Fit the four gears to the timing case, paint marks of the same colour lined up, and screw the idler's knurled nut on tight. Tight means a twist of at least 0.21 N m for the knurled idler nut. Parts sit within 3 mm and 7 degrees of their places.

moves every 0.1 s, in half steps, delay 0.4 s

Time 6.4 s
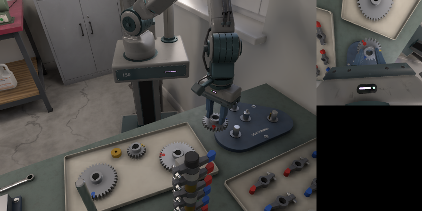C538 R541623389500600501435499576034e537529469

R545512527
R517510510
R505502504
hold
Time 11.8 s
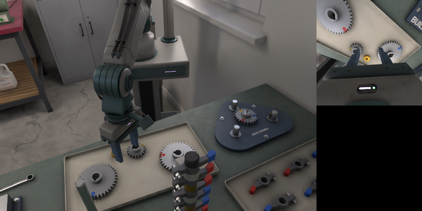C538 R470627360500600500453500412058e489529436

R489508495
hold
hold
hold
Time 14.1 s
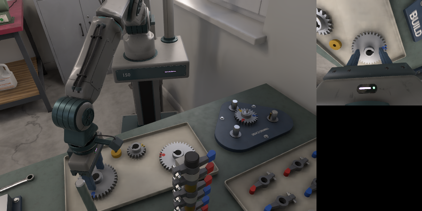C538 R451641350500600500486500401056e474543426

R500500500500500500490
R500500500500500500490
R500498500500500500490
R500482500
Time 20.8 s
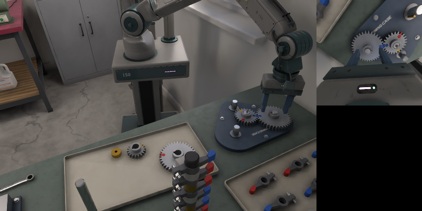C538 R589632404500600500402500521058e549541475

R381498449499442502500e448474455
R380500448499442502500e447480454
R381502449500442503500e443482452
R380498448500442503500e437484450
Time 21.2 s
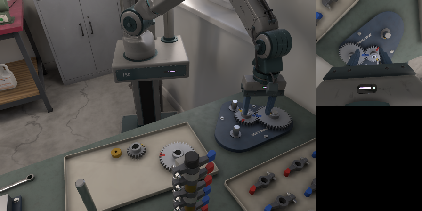C538 R569628395500600500400500504058e541532470

R380498448500440500500e436488452
R381500449500442500500
R387502451499448502500
R398504456499454502500
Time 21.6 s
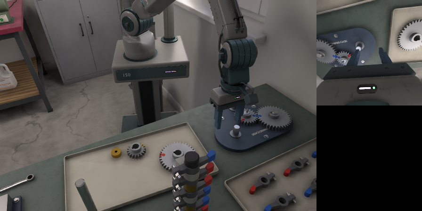C538 R544628384499600500407499463058e529527460

R425510468500470500500
R452516481500486500500
R481512492
R495504496
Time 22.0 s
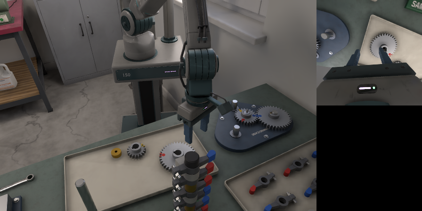C538 R519628373500600500429500429058e515526450

R500500500
hold
hold
hold
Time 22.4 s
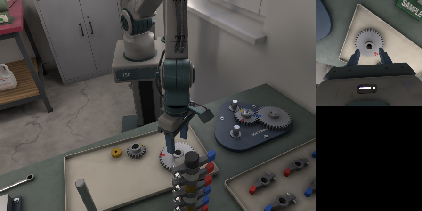C538 R508630368500600500440500420058e509527445

R500500500500498500500
R500510500
R503530500500500500500
R503544500
R502544501
R500532500
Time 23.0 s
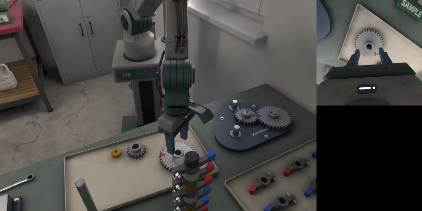C538 R508630368500600500441500420058e509527445

R500520500
R500510500500500500484
R500504500
hold
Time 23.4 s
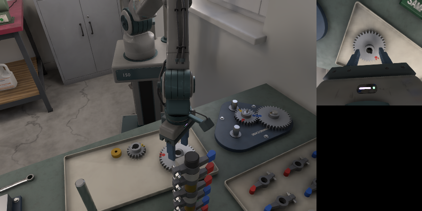C538 R509638368500600500441500419058e509530442

R500502500
R499500502500500500460
R499500502500500500460
R499500502500500500490
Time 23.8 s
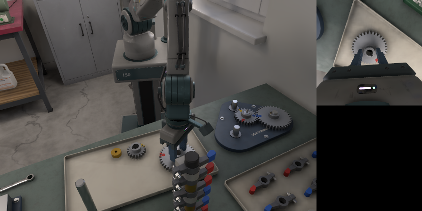C538 R509641368500600500441500419042e510532441

R499500502500500500490
R499494502500500500490e506498505
R499482502
R502462501500512500500
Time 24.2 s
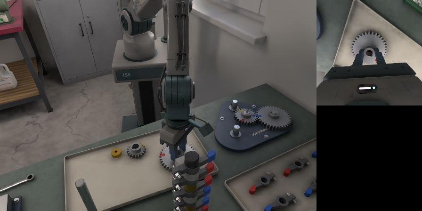C538 R509641368500600500441500419034e510532441

R503438500498532499500
R515424506498558499500
R532428513500584500500
R557446524501602498500e553492543
R575468532501608498500
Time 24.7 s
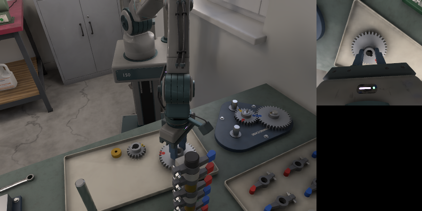C538 R509638369499600501438500421034e510531442

R588482539500610500500
R591490541500610500500
R591494538501610498500e567522548
R590496540501610498500
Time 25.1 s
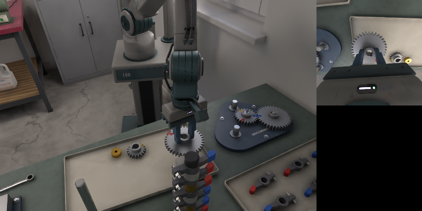C538 R515625371500600500406500467034e517527450

R588496539500602500500
R584494538498588499500
R571498531498564499500
R554504524501534498500
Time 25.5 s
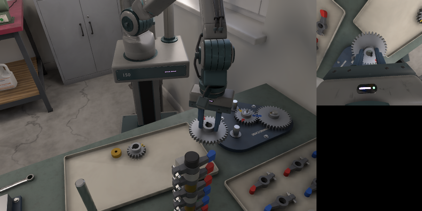C538 R534624379500600501410499545034e531530460

R534508515501512498500
R514510505
R502506501
hold
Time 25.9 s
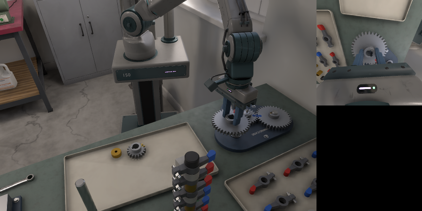C538 R551624387500600500454500589034e542534469

hold
R499494502
hold
hold
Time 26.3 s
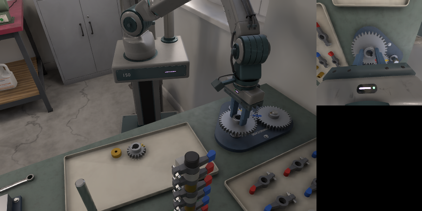C538 R556627388500600500459500591034e543536470

hold
R500502500499500502500
R500510500e512514501
R500518500499500502500e513518499
R499524502e509516494
R499528502
R499526502
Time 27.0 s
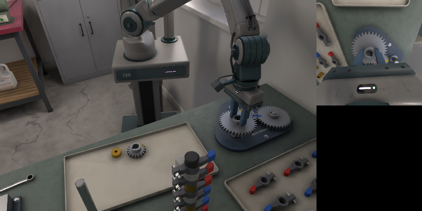C538 R556628388500600500459500591034e544537470

R499520502
R499514502
R499506502
hold
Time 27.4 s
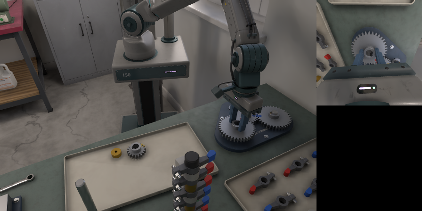C538 R556634388499600500459500591034e546540469

hold
R499502502500500500524
hold
hold
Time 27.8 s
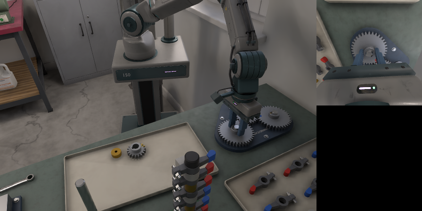C538 R556637388499600500459500591034e546542468

hold
R500490500
R500472500
R482456497500498500500
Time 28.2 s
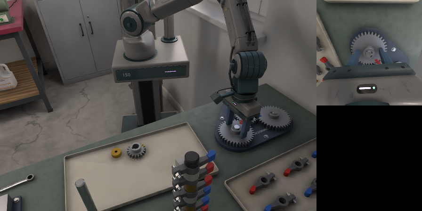C538 R556638389499600500459500591058e546542468

R455452494500496500500
R419462489500480500500
R390480482502456501500e455458477
R372494479502432501500e444460465
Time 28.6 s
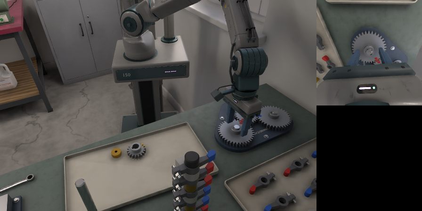C538 R556634388499600500459500591058e546541469

R366500480502416501500e432460458
R366500480499406502500e422460458
R366498480499404502500e417464458
R368498481499404502500e416468456
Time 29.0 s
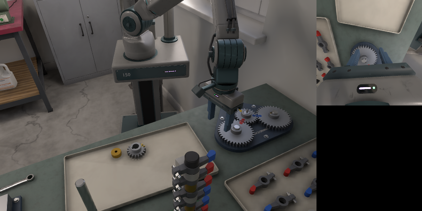C538 R537628386499600500440500580058e539533467

R366500480502404501500e413474457
R371500481502406501500e412482459
R375502482499412502500e414488462
R397506485499430502500
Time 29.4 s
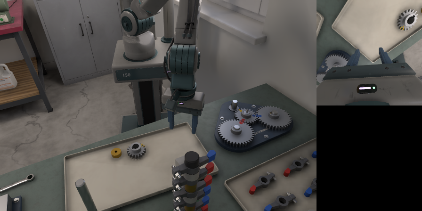C538 R510628382500600500403500526058e523524458

R431514490500458500500
R465516494500482500500
hold
R497502500
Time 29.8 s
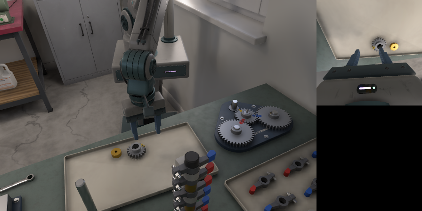C538 R483628378500600499408500462058e504520449

hold
hold
hold
hold
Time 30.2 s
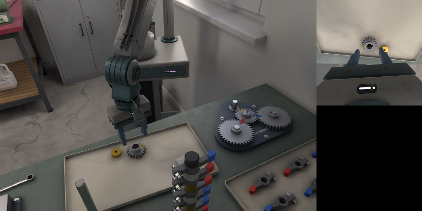C538 R476630377500600500413500450058e498521446

hold
hold
R501500498500498500500
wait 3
R500520500
R501538498502500501500
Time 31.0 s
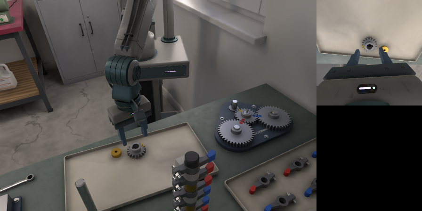C538 R476630376500600500414500449058e498521446

R500544497
R500536497
R500524500
R502516501500500500484
R500508500
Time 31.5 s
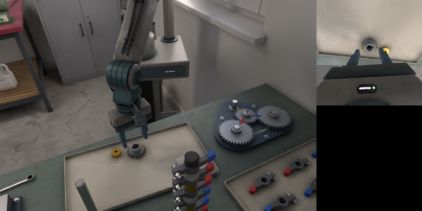C538 R476634376500600500414500449058e498523444

hold
hold
R500500500500500500460
R500500500500500500460
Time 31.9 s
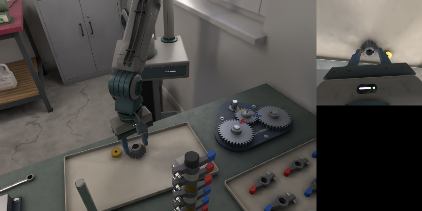C538 R477640376500600500414500449042e498526441

R500500500500500500490
R500500500500500500490
R500498500500500500490
R500482500
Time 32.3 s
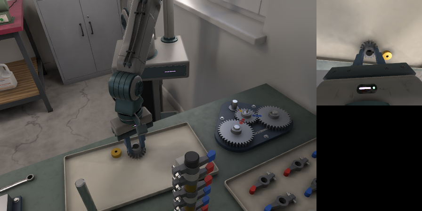C538 R476641376500600500414500449033e498526441

R502460501500502500500
R511434508500512500500e515470533
R528422515500528500500
R561434532500550500500
R589460547501570498500
R610482557501582498500
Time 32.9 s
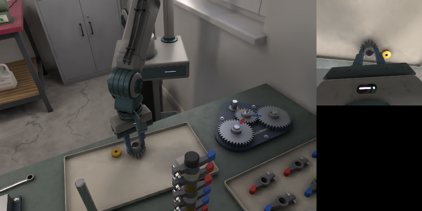C538 R476637376500600500413500450034e498524442

R614494560501586498500e578494566
R616498561501588498500e581500568
R616500561501588498500
R614500560500588500500
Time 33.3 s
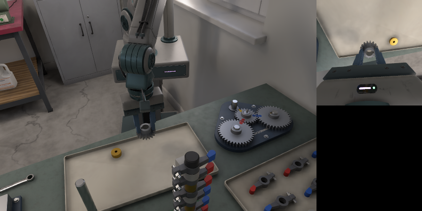C538 R488624382500600500402500481034e506517453

R613500562500588500500
R615500563501586498500e568520576
R616498561501584498500
R616498559501568498500
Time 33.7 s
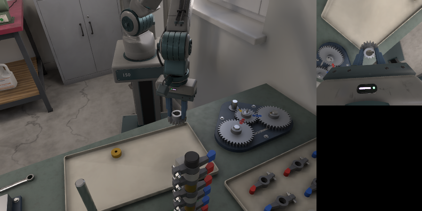C538 R512624395500600500410500543034e523517468

R613498559501550498500
R605502556501528498500
R593504549e529520548
R563510533500502500500
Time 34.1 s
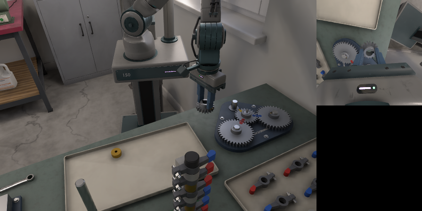C538 R536624408500600500452500588034e537520483

R532514518
R509510504
hold
hold
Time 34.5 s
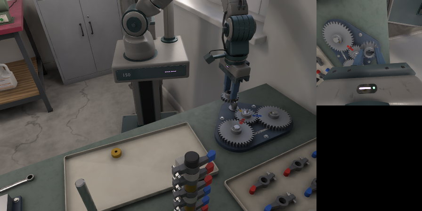C538 R558624419500600501474499596034e545524496

R499500502
hold
hold
hold
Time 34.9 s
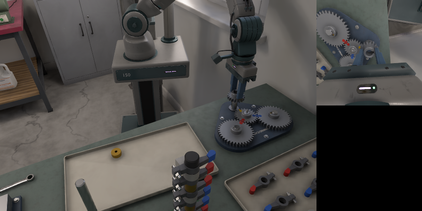C538 R563626421500600501474500597034e547526497

R498504499500496500500
R497514498499494502500
R497524498
R500532500
R500534500
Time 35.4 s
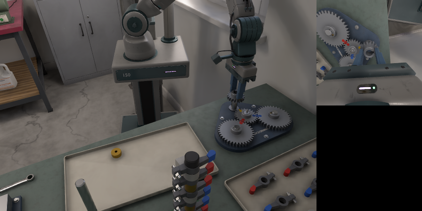C538 R563627421500600500474500597034e547526497

R497536500
R499528502
R499520502
hold
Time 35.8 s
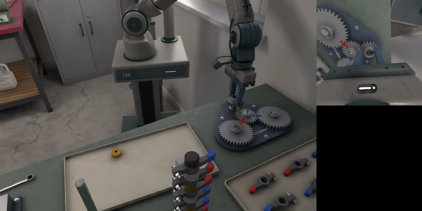C538 R562632421499600500472500596034e548528496

hold
R499506502500500500525
hold
hold
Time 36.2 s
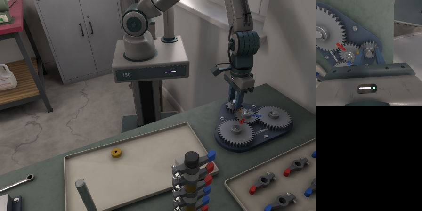C538 R562637421500600500472500596034e550531494

hold
R498496499
R498480499
R494462498
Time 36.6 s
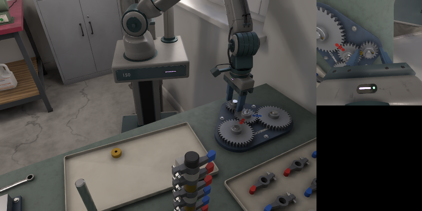C538 R562638421500600500472500596059e550531494

R471454489e483476503
R443456474500498500500e477474488
R410472457500494500500e469472465
R387488448500488500485e464476444
R377498446500470500500e457478432
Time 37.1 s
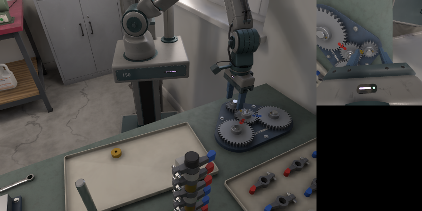C538 R562634421500600500472500596059e548529495

R376500443500454500500
R376500443499442502500
R376500443499434502500
R377500446499430502500
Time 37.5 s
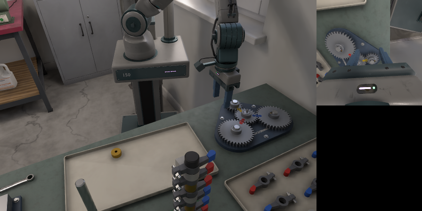C538 R545628413500600500467500595051e542524489

R377498446499430502500e433492429
R378498444499430502500e433498432
R378498444500430503500e427502433
R376500443500430503500e422506434
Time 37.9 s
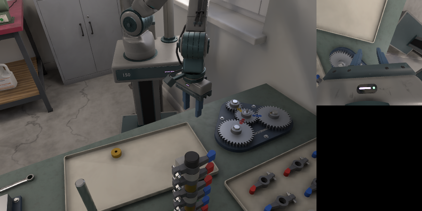C538 R519628401500600500433500575044e530519473

R378500444500430500500e420510437
R381500446500430500500e419514442
R386502450499432502500e423516447
R410510460499442502500e437518457
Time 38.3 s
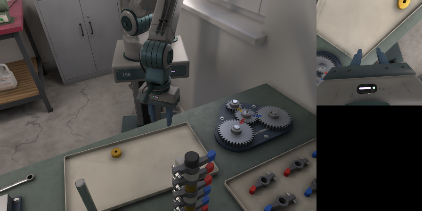C538 R493628390500600500405500533044e515518458

R440520474499456502500
R471528486500474500500
R491532496500488500500
R501522498
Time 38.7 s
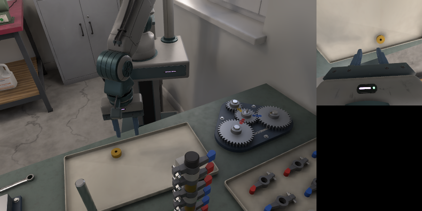C538 R468628378500600500401500483044e498521446

R502508501
hold
hold
hold
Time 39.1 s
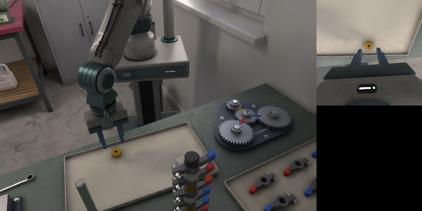C538 R460634375500600501408500462044e491524440

R501516498
R502534497
R501540496
R501532498498500499500
R500520500
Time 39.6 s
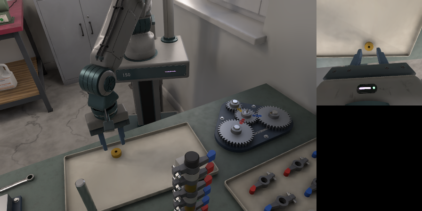C538 R460635375500600500408500462044e491525440

R500512500500500500494
R500506500
hold
hold
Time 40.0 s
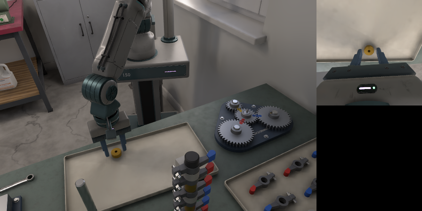C538 R461642374500600500408500462044e490528437

R500500500500500500463
hold
hold
hold
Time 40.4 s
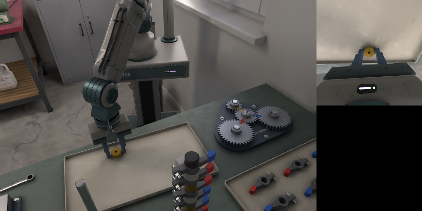C538 R461644374500600500408500462038e490529436

R500498500
R500482500
R502462501500498500500
R514436505500488500500e511466530
R530424509500476500500e517456542
R565436520500450500500
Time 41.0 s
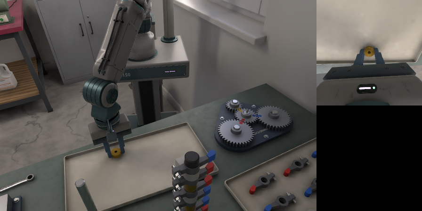C538 R461643374500600500408500462030e490529436

R595460529499424502500
R616482534499406502500
R622494536500398500500
R624500537502396501500e523480534
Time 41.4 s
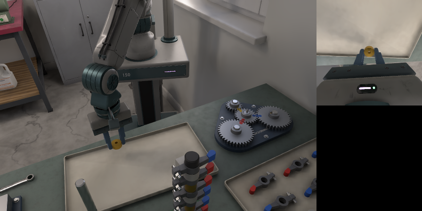C538 R464632375500600500411500454030e492523442

R624500537502394501500e525486530
R625500538500394500500e523488526
R624498537500396500500
R624498537500396500500
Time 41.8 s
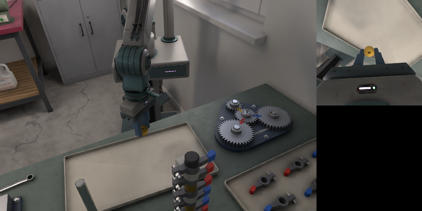C538 R486627382500600499456499410030e496514452

R624500537500396500500
R624500537500400500500
R624498537500408500500
R624498537500430500500e541514508
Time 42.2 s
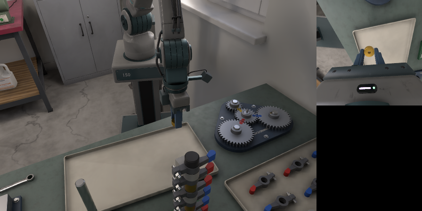C538 R512627390500600500531500405030e501512457

R622500536501454498500e550518509
R619502536501478498500
R607502533
R578506524
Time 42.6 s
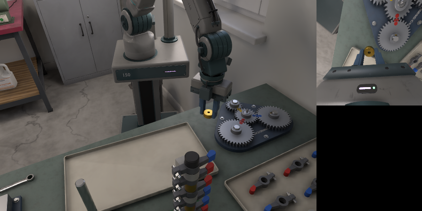C538 R538627398500600500587500450030e506513459

R549512513
R521510505
R506504502
hold
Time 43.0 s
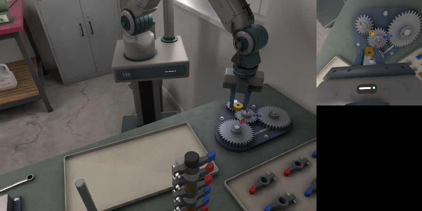C538 R562627405500600501595500470030e517517461

hold
hold
R500506497
R501512498497500500500
